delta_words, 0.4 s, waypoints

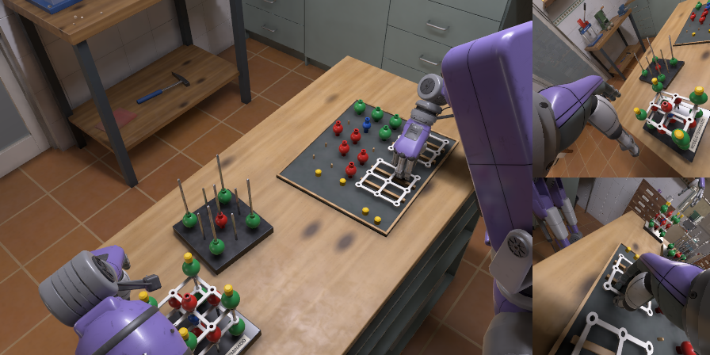R 320 950 894, -3 100 -3, -63 -5 -78, 12, tips 15 33 124, 23 61 126, 6 60 125, -10 40 66. L -271 702 410, 0 100 0, 30 0 -95, 96, tips 15 12 123, 21 -106 124, 4 -106 125, -13 -107 122. Base. Camera 978, -4 73 68, 100 6 0

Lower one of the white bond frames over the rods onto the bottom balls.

R right 0 close 12t500506500i500490500m500492500r500500500 L right 0 B500500500
